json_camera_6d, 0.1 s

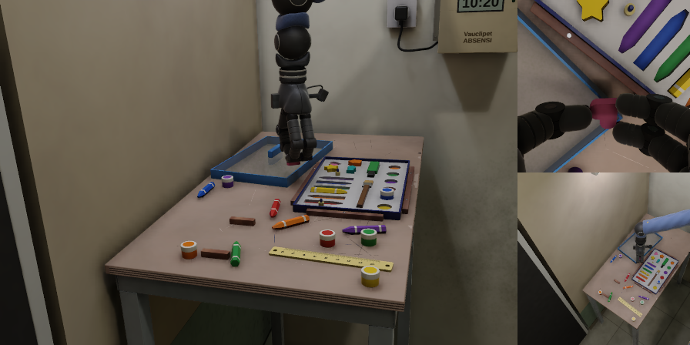R 79 -33 1248, 2 95 32, 29 30 -91, 20, tips 0 -23 159, 15 20 160, -15 20 160. Base. Camera 437, -5 -94 -32
{"arm": {"position": [0.079, -0.033, 1.248], "rotation": [0.957, -0.114, 0.266, 0.288, 0.302, -0.909], "gripper": 0.020, "thumb": [0.000, -0.023, 0.159], "index": [0.015, 0.020, 0.160], "middle": [-0.015, 0.020, 0.160]}, "base": [0.000, 0.000, 0.000]}

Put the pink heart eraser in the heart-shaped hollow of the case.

{"arm": {"position": [0.122, -0.043, 1.283], "rotation": [0.944, -0.128, 0.304, 0.329, 0.286, -0.900], "gripper": 0.005, "thumb": [0.000, -0.018, 0.156], "index": [0.015, 0.017, 0.159], "middle": [-0.015, 0.017, 0.159]}, "base": [0.000, 0.000, 0.000]}
